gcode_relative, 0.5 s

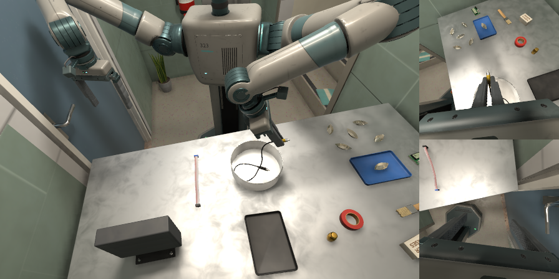R 427 -353 227, 0 0 -100, 0 -100 0, 128. L 480 246 163, -7 49 -87, 99 13 -1, 10. Base. Camera 929 167 733, -59 -20 -78, -19 98 -10

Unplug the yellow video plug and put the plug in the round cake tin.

T1 G91 G1 X0.0 Y-0.3 Z-0.1
T2 G91 G1 X-1.5 Y-31.0 Z-54.2 A-4.5 B-1.1 C30.6 S0.0
